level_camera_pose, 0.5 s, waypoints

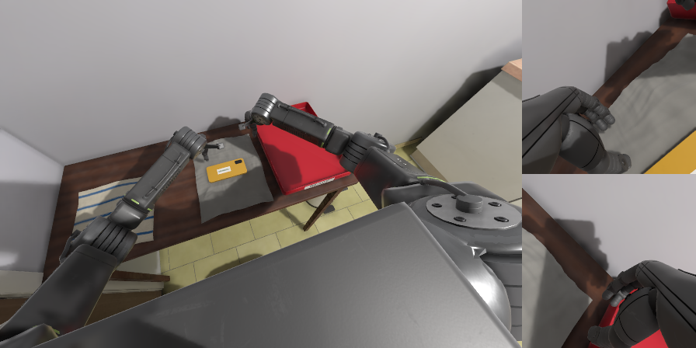R -34 565 525, 0 100 -1, -40 1 92, 35, tips 13 16 104, 18 63 106, 3 63 105, -10 64 102, -23 66 92. L -205 583 428, 0 100 0, 26 0 -97, 40, tips 13 -14 105, 18 -66 105, 4 -66 106, -11 -65 103, -23 -65 92. Base. Camera 631, 0 87 50, 100 0 0
R491641381500600499460501592035t500500500i500500500m500500500r500500500l500500500 L449646357500600500526500403040t500500500i500500500m500500500r500500500l500500500 B500500500

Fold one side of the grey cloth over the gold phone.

R481655381500600500461501592035 L435655365500600500523500403035t500499500i500502501m500503500r500501500l499499500
